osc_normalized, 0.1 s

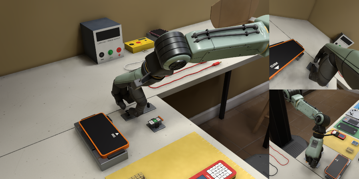R 658 -220 18, 8 -4 -100, 25 -97 6, 6, tips 22 38 129, 24 75 131, 8 52 89, -14 48 79. Camera 893 336 461, -36 -77 -52, -89 46 -6

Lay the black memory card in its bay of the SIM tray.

[0.000, 0.001, -0.008, 0.000, 0.000, 0.000, 0.89, 0.000, 0.000, 0.000, 0.000, 0.000, 0.000, 0.000, 0.000, 0.000, 0.000, 0.000, 0.000]
